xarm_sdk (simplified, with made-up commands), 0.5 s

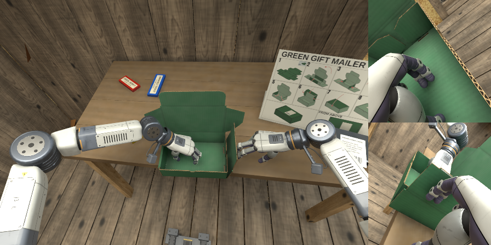R 506 -305 894, 1 38 -92, 5 92 38, 73, tips 15 4 125, 23 90 126, 6 94 126, -10 40 66, -21 39 60. L 526 -68 817, 0 -1 -100, 3 100 -1, 52, tips 14 -14 124, 23 -82 125, 6 -79 125, -10 -41 62, -22 -40 56. Base. Camera 181 -159 1533, 59 13 -80, 8 -99 -10
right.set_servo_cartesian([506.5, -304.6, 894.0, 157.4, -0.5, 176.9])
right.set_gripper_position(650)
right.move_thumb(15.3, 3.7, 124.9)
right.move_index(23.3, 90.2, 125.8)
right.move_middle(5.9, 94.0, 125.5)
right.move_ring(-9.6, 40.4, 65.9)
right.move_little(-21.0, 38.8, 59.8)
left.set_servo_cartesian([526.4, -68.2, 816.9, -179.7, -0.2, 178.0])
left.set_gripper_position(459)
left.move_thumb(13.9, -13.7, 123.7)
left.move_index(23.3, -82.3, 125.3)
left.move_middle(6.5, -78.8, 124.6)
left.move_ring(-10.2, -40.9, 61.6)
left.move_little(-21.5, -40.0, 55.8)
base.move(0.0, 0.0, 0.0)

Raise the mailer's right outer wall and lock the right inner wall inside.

right.set_servo_cartesian([514.2, -260.8, 903.3, 153.6, -0.5, 177.8])
right.set_gripper_position(300)
right.move_thumb(15.2, 23.2, 124.5)
right.move_index(23.3, 70.0, 125.5)
right.move_middle(5.9, 70.1, 125.6)
right.move_ring(-9.8, 40.1, 66.3)
right.move_little(-20.8, 38.8, 59.8)
left.set_servo_cartesian([525.3, -65.3, 798.8, -180.1, -0.5, 177.7])
left.set_gripper_position(324)
left.move_thumb(14.9, -16.9, 124.0)
left.move_index(23.7, -80.0, 125.3)
left.move_middle(6.5, -77.8, 124.6)
left.move_ring(-10.2, -40.9, 61.0)
left.move_little(-21.0, -39.5, 56.5)
